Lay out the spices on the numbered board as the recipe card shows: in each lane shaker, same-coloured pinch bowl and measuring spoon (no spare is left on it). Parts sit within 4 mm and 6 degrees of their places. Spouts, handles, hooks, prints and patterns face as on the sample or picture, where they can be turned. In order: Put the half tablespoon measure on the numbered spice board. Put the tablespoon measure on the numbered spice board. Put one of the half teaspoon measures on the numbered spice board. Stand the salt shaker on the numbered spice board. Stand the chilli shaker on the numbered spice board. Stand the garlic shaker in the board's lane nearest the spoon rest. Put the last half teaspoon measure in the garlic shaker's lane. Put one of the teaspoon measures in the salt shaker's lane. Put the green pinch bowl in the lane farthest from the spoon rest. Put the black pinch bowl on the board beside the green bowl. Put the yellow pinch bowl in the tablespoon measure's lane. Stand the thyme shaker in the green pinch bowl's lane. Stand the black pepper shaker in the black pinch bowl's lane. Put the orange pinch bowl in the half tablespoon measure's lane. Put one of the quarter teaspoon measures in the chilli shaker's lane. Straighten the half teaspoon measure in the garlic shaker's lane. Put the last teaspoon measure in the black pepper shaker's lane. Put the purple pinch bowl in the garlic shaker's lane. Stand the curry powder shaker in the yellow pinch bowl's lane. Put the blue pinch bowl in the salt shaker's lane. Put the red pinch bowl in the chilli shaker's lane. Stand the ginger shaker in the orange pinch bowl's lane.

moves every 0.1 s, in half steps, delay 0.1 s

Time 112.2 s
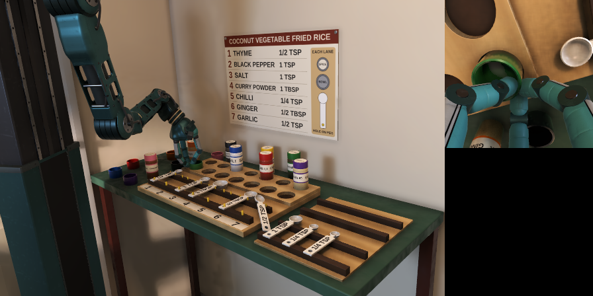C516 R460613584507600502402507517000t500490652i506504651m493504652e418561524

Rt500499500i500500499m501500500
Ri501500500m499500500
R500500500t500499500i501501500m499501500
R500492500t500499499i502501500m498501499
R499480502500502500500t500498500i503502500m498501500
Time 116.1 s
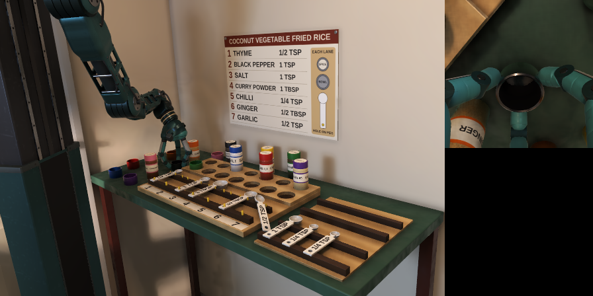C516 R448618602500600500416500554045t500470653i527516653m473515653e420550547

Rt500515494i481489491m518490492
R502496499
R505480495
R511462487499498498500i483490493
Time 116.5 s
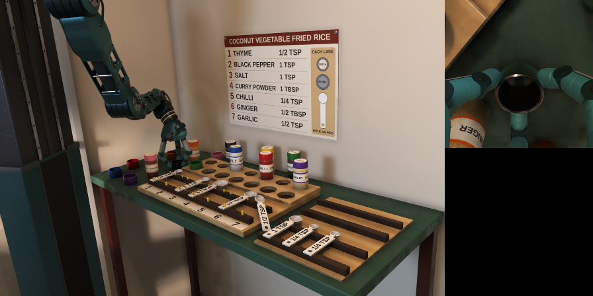C516 R448617602500600500416500554041t500471652i525514652m475515652e420550547

R527448468
R544440447
R561446431
R571460424500500500500
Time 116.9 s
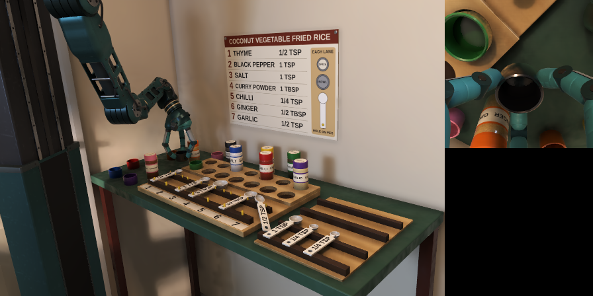C516 R455606594501600500415500553041t500471652i525514652m475515652e421554541

R580480419
R583498421
R569516432
R551528450
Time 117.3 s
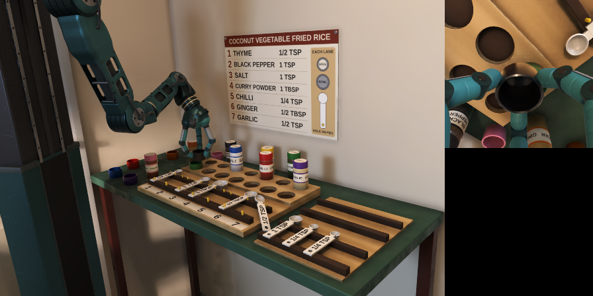C516 R472603576500600501415500553041t500471652i525514652m475515652e425558530

R529534470500500500500
R513534486
R505520497
hold
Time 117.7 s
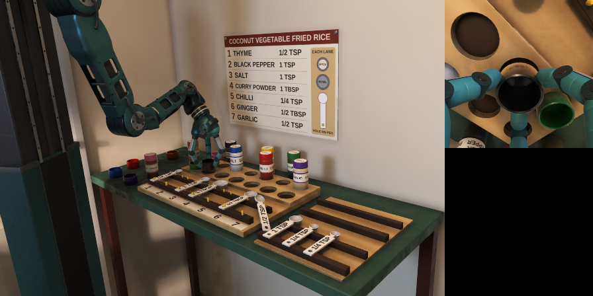C516 R478609570500600501415499553041t500471652i525514652m475515652e427559525

hold
hold
R498502501
R498504501499502498500
R498506499
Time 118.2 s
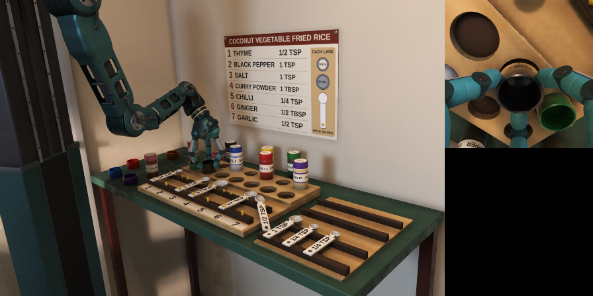C516 R478610571500600500415500553041t500471652i525514652m475515652e426559525

R499508498
R500512500
R500512500
R500510500
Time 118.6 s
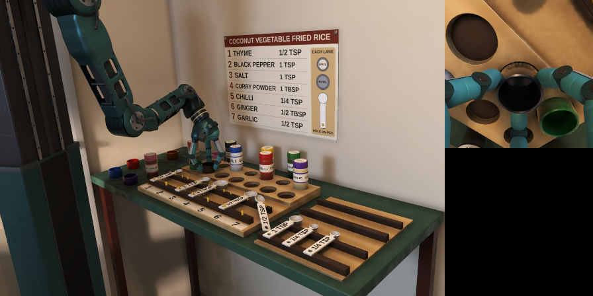C516 R478612571501600500416501554041t500471652i525514652m475515652e426559525

R500510500
hold
hold
hold
Rt500510496i488493495m512493495
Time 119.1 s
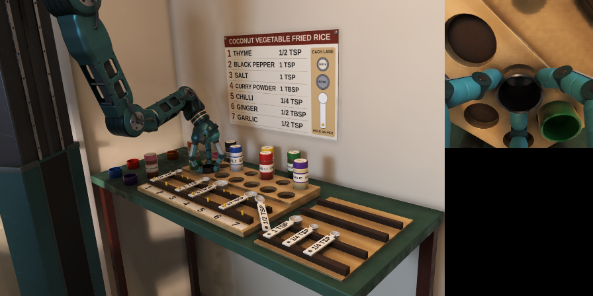C516 R478614571501600500416500554042t500471652i525515652m474515652e426559525

R500500500t500503499i496498499m504498499
Rt500499500i501500500m499500500
R500496500t500499500i501501500m499501500
R496484501t500498500i501501500m499501500
R493472506500496500500t500498500i502501500m498501500
R479466522500490500500t500494500i505503500m495503500
R462466539500482500500t500492500i507504500m494503500
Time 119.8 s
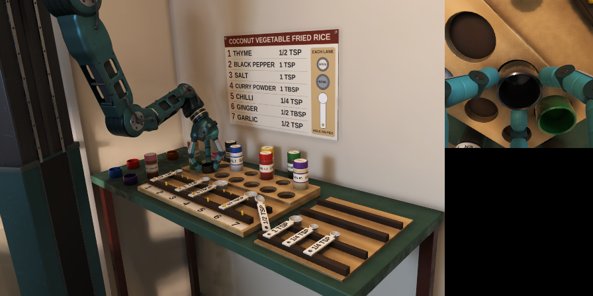C516 R477610571501600500415500553047t500468652i527516652m472516652e426559525

R442474554500474500500t500494500m495503500
R427484570500466500500
R417492579500462500500
R412498583501460502500
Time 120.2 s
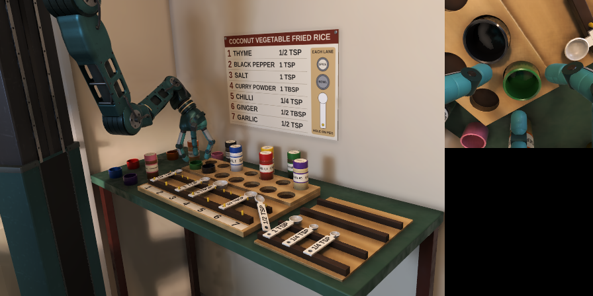C516 R465605583501600500407501536061t500461652i534519652m467519652e423559529

R410500581501460502500
R411502581501460502500
R412504583501460502500
R412504583501460502500
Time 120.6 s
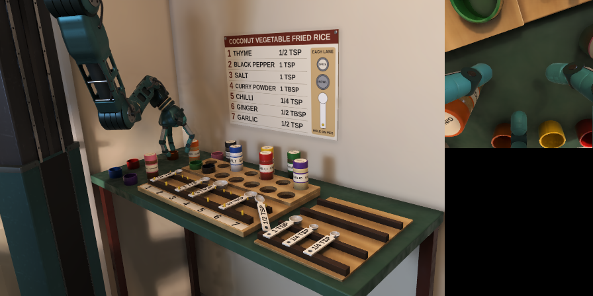C516 R446605601501600500400501506062t500461652i534520652m466519652e417556537

R415506578500462500500
R420510572500464500500
R433518561501470502500
R450524546502478501500
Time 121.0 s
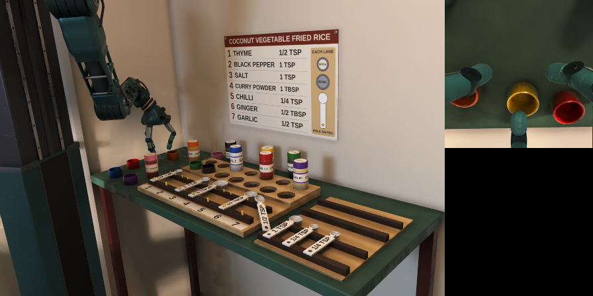C516 R427606618501600499403501477062t500461652i534520652m466519652e410550548

R470526528502486501500
R487524514
R497516503
hold
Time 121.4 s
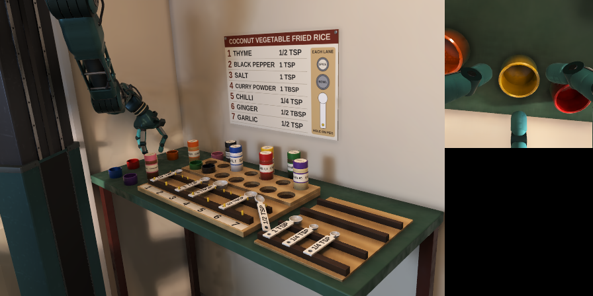C516 R419612625500600499406500466062t500461652i534520652m466519652e407546554

R500500500
R500500500
hold
R500502500500498500500t500502500i498499500m502499500
R500512500t500505500i496498500m504498500
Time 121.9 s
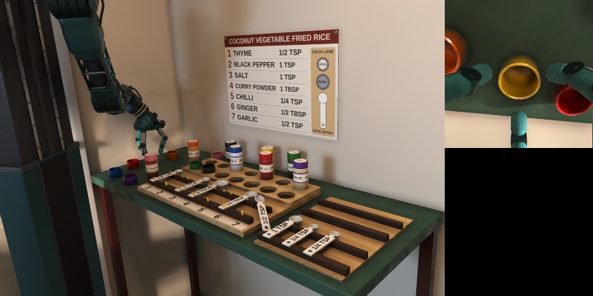C516 R419612625500600500406500466062t500461652i534520652m466519652e407546554

R499522498
R500524500t500505500i496498500m504498500
R500520500t500505500i496498500m504498500
R500512500t500505500i496498500m504498500
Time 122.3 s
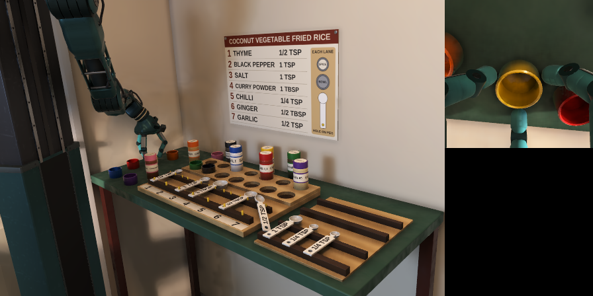C516 R419617625500600500406500465051t500467652i530517652m470517652e407546554

Rt500505500i496498500m504498500
Rt500505500i496498500m504498500
Rt500499500i501500500m504498500
Rt500503499i496498499m504498499
Rt500509497i489493496m510494496
Rt500515495i482489493m516491493
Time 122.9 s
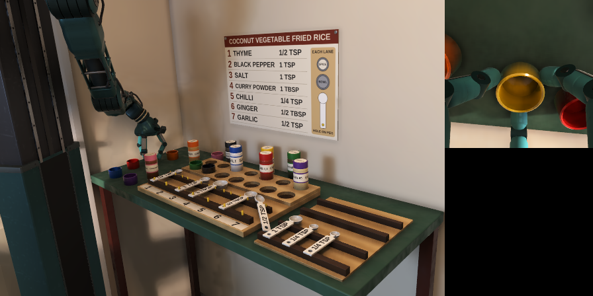C516 R419618625500600500406500465044t500471653i527516653m475515652e407546555

Rt500515494i482489492m517490492
R499496498
R503482495500502500500m516491493
R512468489500506500500
